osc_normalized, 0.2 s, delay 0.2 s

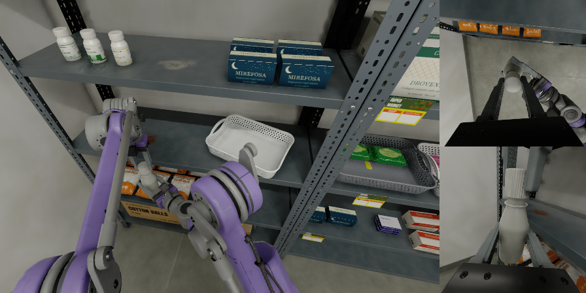R 577 -83 46, 96 25 -13, 25 -97 0, 49. L 564 -87 139, 0 0 -100, -57 -82 0, 35. Camera 26 -45 712, 59 -39 -71, -56 -83 0

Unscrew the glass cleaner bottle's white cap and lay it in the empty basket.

[0.000, 0.000, 0.000, 0.000, 0.000, 0.000, 0.01, -0.002, 0.002, 0.082, 0.000, 0.000, 0.000, 0.37]
